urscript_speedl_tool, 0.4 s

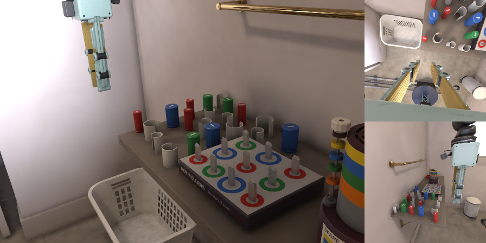R -241 245 859, -2 100 -1, 51 0 -86, 41. Camera 439, -3 41 91, 100 7 0

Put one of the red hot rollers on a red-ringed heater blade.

speedl(in_tool([0.178, -0.029, 0.117, 0.00, 0.00, 0.00]), a=5)
rq_move(199)
